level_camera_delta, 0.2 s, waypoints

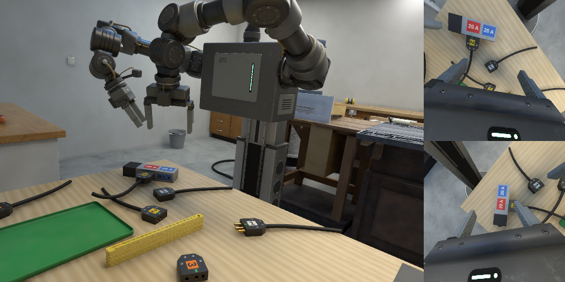R -227 176 935, 58 81 6, 11 0 -99, 84. L -111 163 808, 4 97 22, 98 0 -19, 110. Base. Camera 368, 2 24 97, 100 -8 0

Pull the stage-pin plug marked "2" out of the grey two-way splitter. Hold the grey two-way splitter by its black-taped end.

R484546500500515487499 L475499518500500500500
